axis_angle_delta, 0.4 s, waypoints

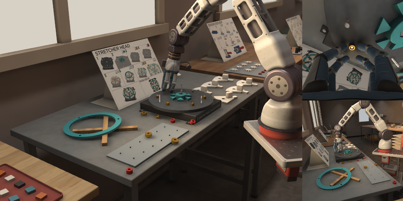R 666 -429 69, 22 1 -98, 9 100 3, 24, tips 18 -21 146, 18 19 147, -18 16 147, -18 -17 147. Base. Camera 954 1147 584, -12 -93 -34, -99 14 -2

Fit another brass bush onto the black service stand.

position: 0.6 1.2 3.0; rotation: 0.15 0.32 0.93 1.6; gripper: 2.5; thumb: 0.0 0.0 0.1; index: 0.0 0.1 0.0; middle: 0.0 0.3 0.0; ring: 0.0 -0.2 0.0
base: 0.0 0.0 0.0
